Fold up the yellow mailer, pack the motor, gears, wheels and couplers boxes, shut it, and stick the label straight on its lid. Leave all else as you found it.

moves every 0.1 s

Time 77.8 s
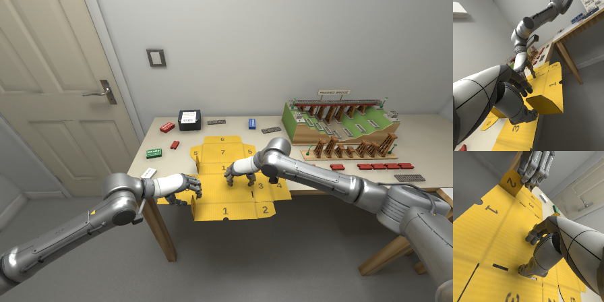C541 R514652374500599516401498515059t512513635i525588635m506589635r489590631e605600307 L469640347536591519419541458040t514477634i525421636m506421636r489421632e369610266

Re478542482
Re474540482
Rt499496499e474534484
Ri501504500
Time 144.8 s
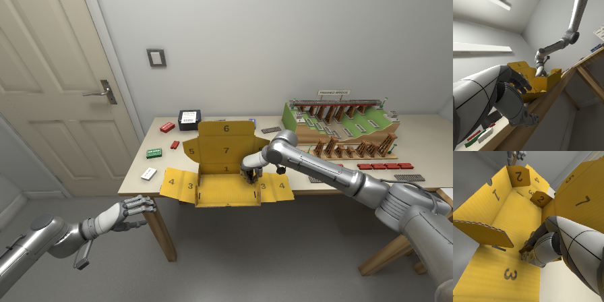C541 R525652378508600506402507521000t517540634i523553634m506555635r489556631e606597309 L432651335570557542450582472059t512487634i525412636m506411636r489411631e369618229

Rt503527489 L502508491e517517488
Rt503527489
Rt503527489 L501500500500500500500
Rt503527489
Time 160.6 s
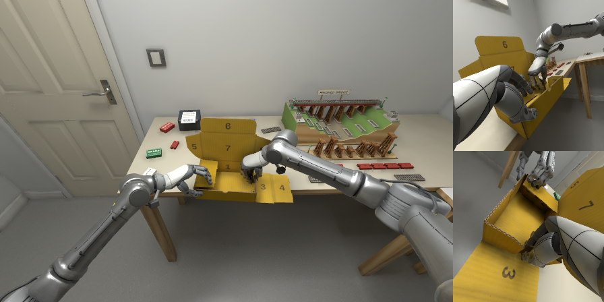C541 R525652379508599506403507522000t517540634i523553634m506554635r488554631e605597309 L479638358561579508443550435035t514474634i525425635m507421635r489415632e391631265

Rt503527489 L503502502496498515500t500495499
Rt503527489r500497499 L502503501497500514500t500495499
Rt503527489 L502503501498502513500t500496500
Rt503527489 L502503500499503513500t500495500i500502500m500502500
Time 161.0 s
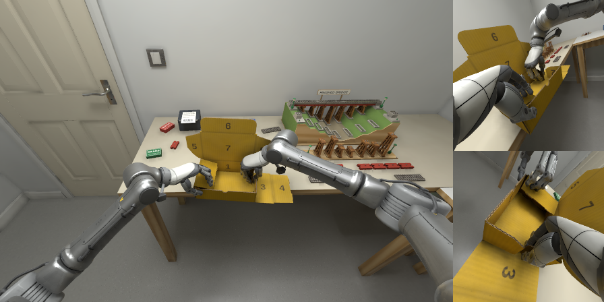C541 R525652378508600506403507522000t517540634i523553634m506554635r488553631e605597309 L480639359546589505435538434032t515472633i525426635m507422635r489415631e392628271

Rt503527489 L502504500498504514500t500495499
Rt503527489 L502504500498504514500t500495499
Rt503527489 L502504500498503513500t500495499i500503500m500503500
Rt503527489r501497499 L503504500498503513500t500495499i500503499m500503499
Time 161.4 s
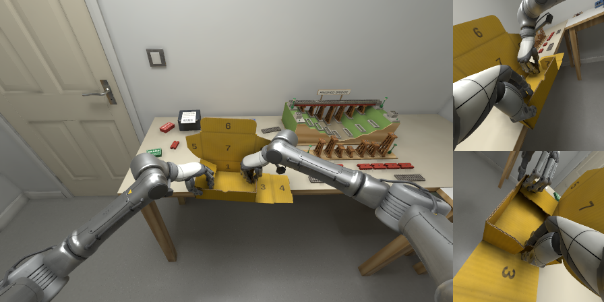C541 R525652378508600506403507522000t517540634i523553634m506554635r488553631e605597309 L480641358526597502425521437027t515469633i525429635m507423635r489416632e392624279

Rt503527489 L502504500498503513500t500496499
Rt503527489 L502506500498498513500t500495499i500502499
Rt503527489 L501508501498491513500t500494499m500502500r500502500
Rt503527489 L501509502496487512500t500494499i500502500m500502500
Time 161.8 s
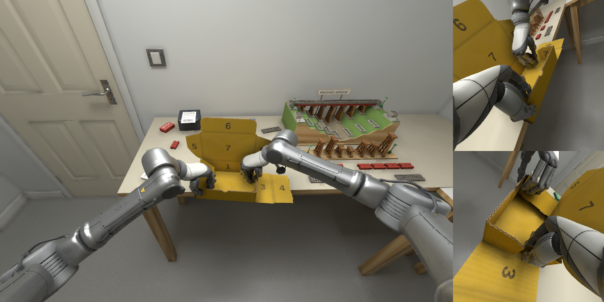C541 R525652378508599506403507522000t517540634i523554634m506554635r489553631e605597309 L480643358507600500427505432022t516466633i525431634m507426634r489416631e395622286

Rt503527489 L500511503495487512500t500495499
Rt503527489 L500508502496492508500t500497499
Rt503527489 L500504501498497503500t499499500i500499500
Rt503527489 Lt499501501i500498501m500499501
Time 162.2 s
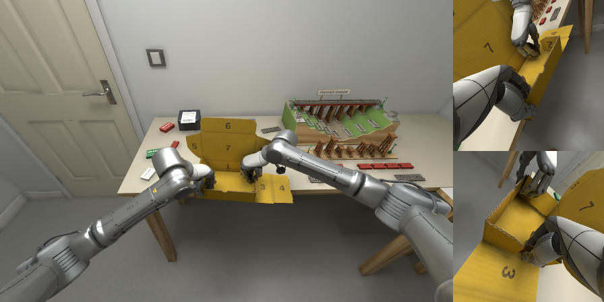C541 R525652378508600506403507522000t517540634i523554634m506554635r489553631e605597309 L480645359498600496434495425020t516466633i525433634m507427634r489417632e400622289

Rt503527489 Lt499502501i500497501
Rt503527489 Lr500501500
Rt503527489 L498502502498498500500t499502500i500498500r500502500
Rt503527489 L498503504495495499500i500498500r500506500
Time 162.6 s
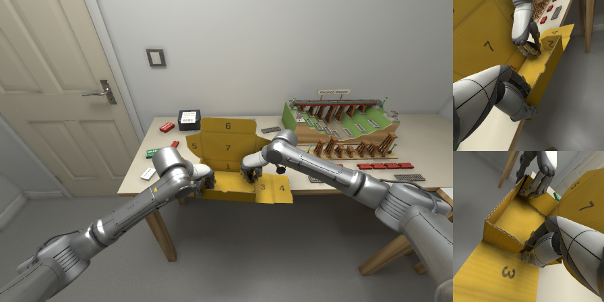C541 R525652378508600506403507522000t517540634i523554634m506554635r489553631e605597309 L479646359498600495435495424025t515469634i525430635m507426635r489417631e400622289

Rt503527489 L498504505494494498500t499506500i500494500m500497500r499505500
Rt503527489 L498503505495494497500t500503500i500497500m499500500r499507500
Rt503527489 L496503503497499498500t499505500i500495500m500497500r499503500
Rt503527489 L494502501499506498500i500498500m500499500r500502500
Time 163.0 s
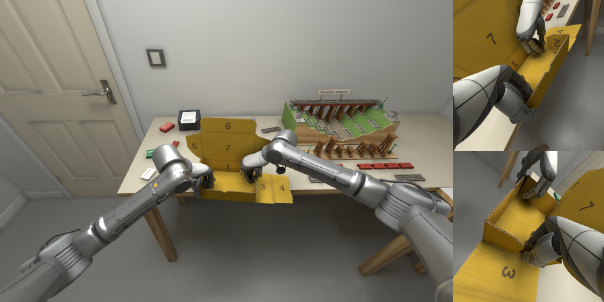C541 R525652378508600506403507522000t517540634i523554634m506554635r489553631e605597309 L478647361502599488438491422035t514475634i525424635m506424635r489423631e401622290

Rt503527489 L492501499501512498500t499506500i500495500m500495500r500497500
Rt503527489 L491501498502516498500t499503500i500498500m500498500r500498500e488494498
Rt503527489 L491501499502517498500t499504500i500496500m500496500r499495500
Rt503527489 L492501500501517497500t500501500i500499500m500499500
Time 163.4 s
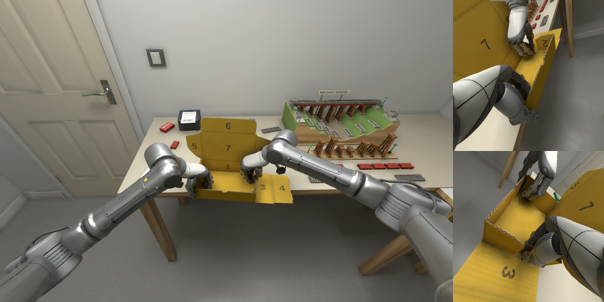C541 R525652378508600506403507522000t517540634i523554634m506554635r489553631e605597309 L475648360502599490421495438043t514480634i525420635m506420635r489419631e396619289

Rt503527489 L493500501501517497500t500503500i500495500m500495500r499494500
Rt503527489 L494500502501516498500t500499500i500499500m500499500r499497500
Rt503527489 L496500503500515498500t500499500
Rt503527489 L497500503500513498500i500501500r500499500
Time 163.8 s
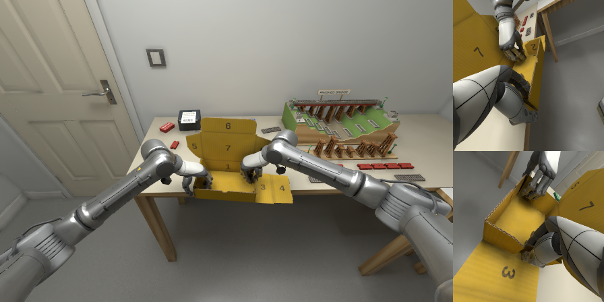C541 R525652378508600506403507522000t517540634i523554634m506554634r489553631e605597308 L473648361503599490410498457046t514480634i525418635m506418635r488414631e393615292

Rt503527489 L498501503501512498500i500499500
Rt503527489 L499500503501512498500t500493499i500503500m500502499r500501500
Rt503527489 L499500503500512498500t501482497i499509499m500505499r500503500
Rt503527489 L499501503500512499500t502473493i499515497m500508498r500504500
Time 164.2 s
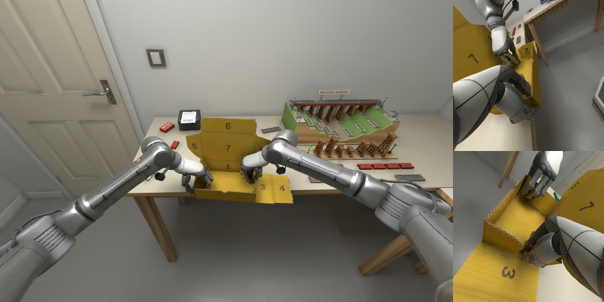C541 R525652378508600506403507522000t517540634i523554634m506554634r489553631e605597308 L472648363504599490403502476031t515470633i524424635m506420635r489415631e393611295

Rt503527489 L499500503500512499500t502473491i499515496m500509497r500505499
Rt503527489 L500500503500512498500t502470488i499515496m500511497r500506499
Rt503527489r500497498 L502499504503511498500t502473489i499510497m500507498r500506499
Rt503527489 L504498503505511498500t502472488i499513497m500509499r500505500
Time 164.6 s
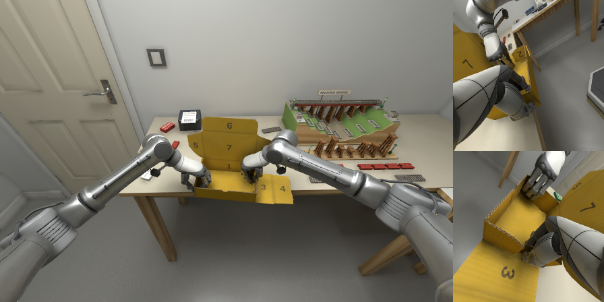C541 R526652378509599506403507522000t517540635i523553634m506553634r489552631e606597308 L472648364504600493400504494011t517460631i523436632m506431632r489422630e395608299

Rt503527489 L506499502506511497500t502472488i499512497m500508499r500504500
Rt503527489 L507499503507511497500t502472488m500507499r500504500
Rt503527489r500499500 L506499502505507498500t502471487i499511496m500506499r500504500
Rt503528489 L506499501502503499500t502469485i499512495m500506499r500504500
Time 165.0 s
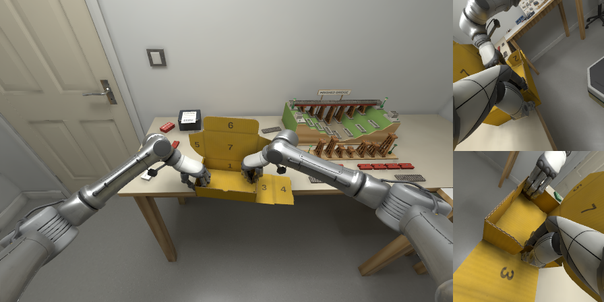C541 R526652378509599506403507522000t517539635i523553634m506552634r489551630e606597308 L472649365507600499400507506004t517459631i523439632m506437632r489426630e395608299

Rt503528489 L505499501t502469485r500504500
Rt503528489 Lt502470485r500504499
Rt503528489 L505500501t501470485r500504499
Rt503528489r500499500 L504500502t501470485r500503499
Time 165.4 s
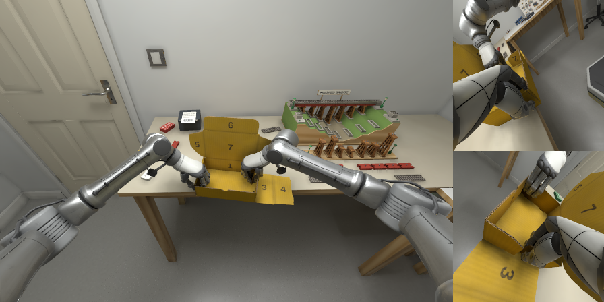C541 R526652378509599506403507522000t517539635i523553634m506552634r489551630e606597308 L471648366507600499401507507004t517458631i523439632m507437633r489431630e395608300

Rt503528489 Lt501470485r500502500
Rt503528489 L504500501t501470485i499512495m499506497r500502500
Rt503528489r500498499 L503500501t500470485
Rt503528489 L503500502t500470485r500502500
Rt503528489 Lt500471485r500502500
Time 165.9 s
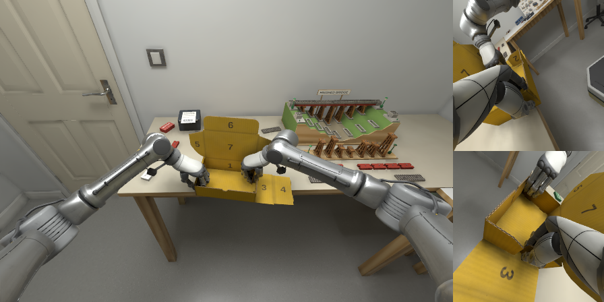C541 R526652378509599506403507522000t517539635i523553634m506552634r489550630e606597308 L471648366507600499401507508004t517458631i523439633m506437633r489434630e395607300

Rt503528489 Lt500471485
Rt503528489 Lt499471485r500502500
Rt503528489 Lt499471485
Rt503528489 Lt499471485i499512495r500502500
Rt503528489 Lt499471485m500507496r500503499
Rt503528489 Lt498471485
Rt503528489 Lt498471485
Rt503528489 Lt498472486
Rt503528489 Lt498472486
Rt503528489 Lt497472486
Rt503528489 Lt497472486i499512496
Rt503528489 Lt497472486
Rt503528489 L504501500500499502500t497472486
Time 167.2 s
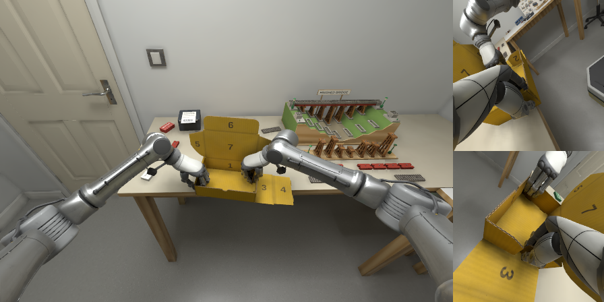C541 R526652378509599506403507522000t517539635i523553634m506552634r489550630e606597308 L471648366507600499401507508004t517458631i523439633m506437632r489435630e395607300

Rt503528489 L504502500501499504500t497472486m500508496
Rt503528489 L504502500501500505500t496472486
Rt503528489 L504503500500500506500t496472486
Rt503528489 L504504500500500506500t496472486i500511495
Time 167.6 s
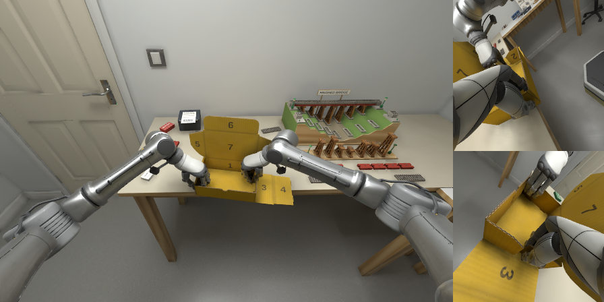C541 R526652378509599506403507522000t517539635i523553634m506552634r489550630e606597309 L471649366501600500400501508004t517458631i523439633m507437632r489435630e396606302

Rt503528489 L504504500501500506500t496472486m499507497
Rt503528489 L504504500501499506500t496471486i499510496
Rt503528489 L504504500500499507500t495471485i498509496
Rt503528489 L504505500500500507500t495471486i498509497
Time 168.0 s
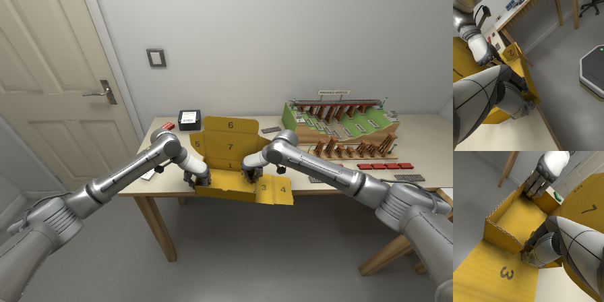C541 R526652379509599506403507522000t517539635i523553634m506552634r489550630e606597309 L471649367492600501401491507004t517458632i524439633m507438632r489436630e397604304

Rt503528489 L504505500501500506500t495471485
Rt503528489 L504505500501500506500t495471486
Rt503528489 L503506501500500506500t495470485
Rt503528489 L503506501500499505500t495470485
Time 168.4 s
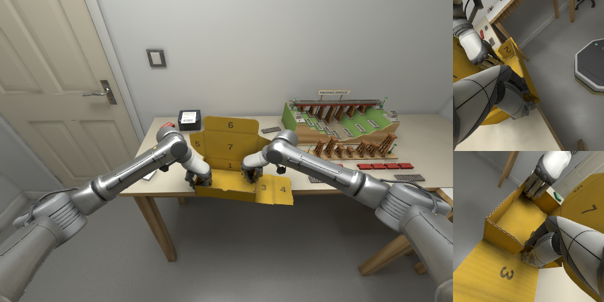C541 R526652379509599506403507522000t517539635i523553634m506552634r489550630e606597309 L471649367481598502402481508004t517459632i524440633m506438631r489436629e399603307

Rt503528489 Lt503472487i499511495m500504500r500501500
Rt503528489 L502505500500500500500t501488496i500504498m500501500
Rt503528489 L503504500500500498500t500499500i500499500m500499500r500499500
Rt503528489 L503503500500500497500t500500499
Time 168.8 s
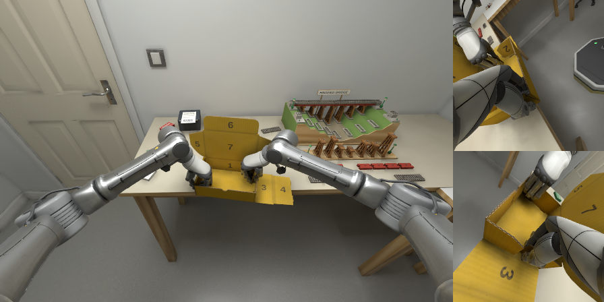C541 R526652379508599506403507522000t517539635i523553634m506552634r489550630e605597309 L472649367481598502402480507006t517461633i524440632m507438631r489437629e399603307

Rt503528489 L503502499500500497500t500499499i500498501r500498500
Rt503528489 L503499499500500497500t500498499i500498500m500498500r500498500
Rt503528489 L503498499500500497500t500498499i500497500m500497500r500497500
Rt503528489 L503498499499499497500t500503499i500492501m500492501r500494501
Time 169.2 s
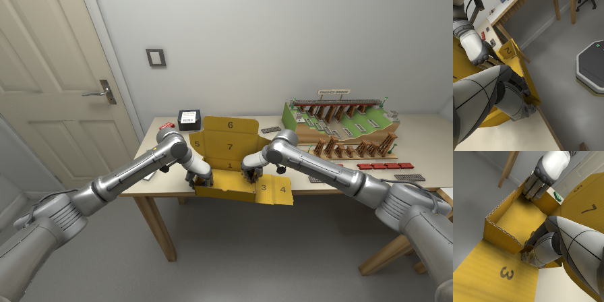C541 R526652378508599506403507522000t517539635i523553634m506552634r489550630e606597308 L473649366484599502402484508013t516466633i524437633m507436631r489435629e399604305

Rt503528489 L503498499499499497500t499505500i500489502m500489503r500493501
Rt503528489 L502498499500500497500t499505501i501487503m500489504r500494501
Rt503528489 L501498499t499504501m500494502
Rt503528489 L501498499500500499500i501498501m500498501r500498501
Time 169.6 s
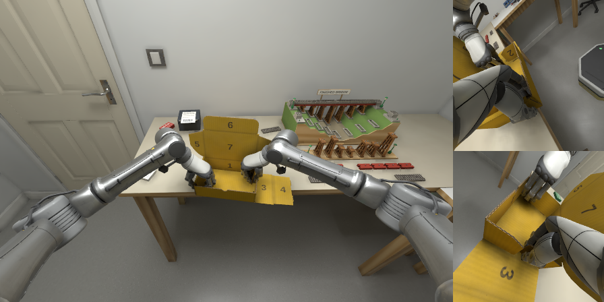C541 R525652378508599506403507522000t517539635i523553634m506552634r489550630e605597308 L474649366489599501401488507031t515472634i524425635m507424635r489427630e398604305

Rt503528489 L500499499500500499500t500499500r500498501
Rt503528489 Lt501493499i500505499m500501500r500499500
Rt503528489 Lt501491499i499505499m500502500r500501500
Rt503528489 Lt501492499r500501500
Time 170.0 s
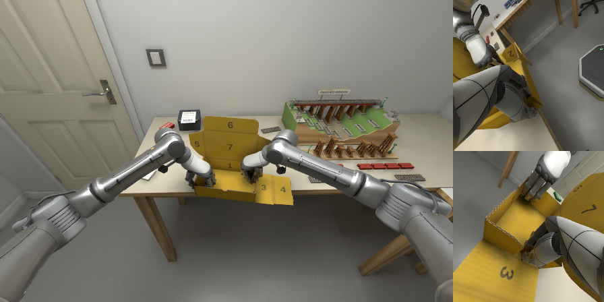C541 R526652378508599506403507522000t517539635i523553634m506552634r489550630e605597308 L474648366489599501401489507030t515471634i525426635m507424635r489425631e398605305

Rt503528489 Lt500492498
Rt503528489 Lt500491498i500504499m500502499r500501500
Rt503528489 Lt500490498i500504499m500502499
Rt503528489 L501500502500501497500t500489498i500505499r500502500
